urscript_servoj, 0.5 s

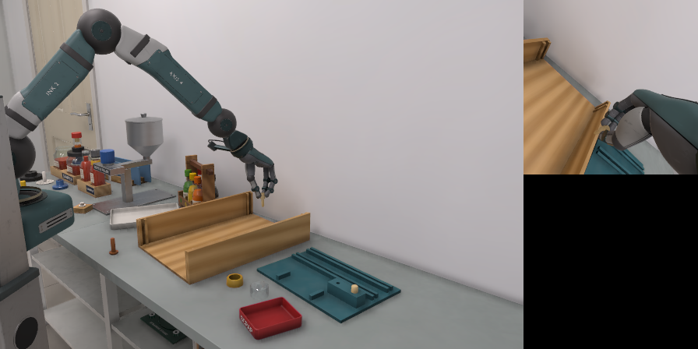R joints 54 34 101 8 -14, 423 -495 176, -10 -11 -99, 73 -68 0, 6, tips 15 36 124, 24 57 125, 7 57 125. Torso joints 642. Base. Camera -744 -767 555, 94 22 -26, 23 -97 0
servoj([0.9482, 0.5921, 1.7555, 0.1323, -0.2466])
rq_move(238)
set_thumb([0.015, 0.036, 0.124])
set_index([0.024, 0.057, 0.125])
set_middle([0.007, 0.057, 0.125])
set_torso([0.642])
set_base([0.000, 0.000, 0.0000])

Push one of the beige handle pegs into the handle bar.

servoj([0.7466, 0.5292, 1.7792, 0.1764, -0.2446])
rq_move(255)
set_thumb([0.016, 0.049, 0.120])
set_index([0.022, 0.050, 0.123])
set_middle([0.006, 0.050, 0.122])
